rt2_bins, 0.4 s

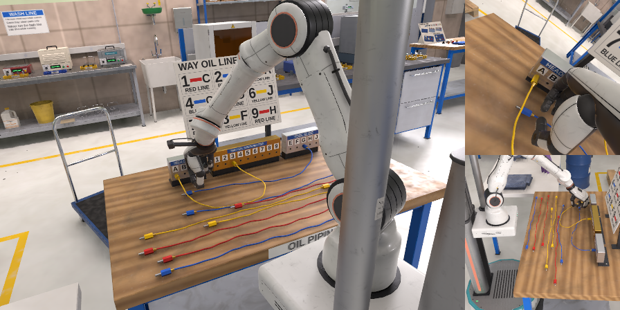R 654 142 31, -6 5 -100, 99 -13 -6, 3, tips 24 49 154, 25 85 157, 9 62 105, -14 57 94, -31 56 84. Base. Camera -311 472 590, 82 -41 -41, -47 -88 -6

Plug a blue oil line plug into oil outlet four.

0 128 127 128 128 128 128 250 128 128 128 128 128 128 128 128 128 128 128 128 128 128 128 128 128 128
